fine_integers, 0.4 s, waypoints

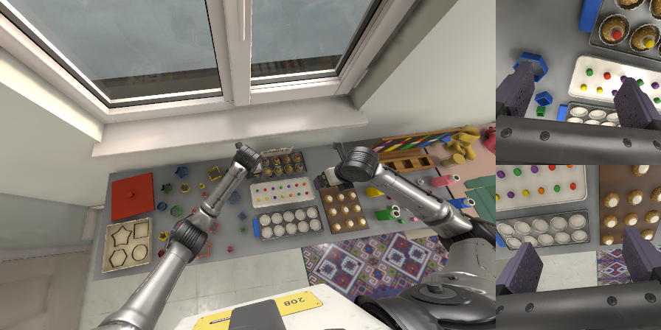R 320 -340 236, 0 0 -100, 0 -100 0, 94. L 445 -60 124, 0 0 -100, 0 -100 0, 94. Head -12 69. Camera 215 -11 839, 36 -7 -93, -20 -98 0
31979,-33990,23590,31407,7,5,9400,44474,-5951,12381,31416,1,0,9400,-2017,12000

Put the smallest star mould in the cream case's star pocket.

31981,-33993,23584,31406,-11,6,9400,39800,-3621,11727,31409,169,21,5400,-2040,11996
